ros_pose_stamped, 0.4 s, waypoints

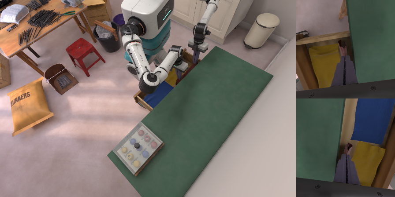R 325 -138 782, 15 6 -99, -96 24 -13, 2. L 370 40 782, 10 -13 -99, 96 -25 13, 2. Base. Camera 518 -750 1702, -30 35 -89, 86 49 -10
right_pose: {position: {x: 0.3246, y: -0.1378, z: 0.7817}, orientation: {x: -0.614, y: 0.785, z: -0.021, w: 0.076}}
right_gripper: {position: 0.0020}
left_pose: {position: {x: 0.3702, y: 0.0402, z: 0.7823}, orientation: {x: 0.789, y: 0.608, z: -0.003, w: 0.083}}
left_gripper: {position: 0.0020}
base: {forward: 0.0000, left: 0.0000, turn_left: 0.000}

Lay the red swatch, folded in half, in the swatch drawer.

right_pose: {position: {x: 0.2581, y: -0.1212, z: 0.7289}, orientation: {x: -0.613, y: 0.788, z: 0.012, w: 0.053}}
right_gripper: {position: 0.0030}
left_pose: {position: {x: 0.3039, y: 0.0569, z: 0.7297}, orientation: {x: 0.789, y: 0.611, z: -0.030, w: 0.049}}
left_gripper: {position: 0.0031}
base: {forward: -0.0001, left: 0.0000, turn_left: 0.000}
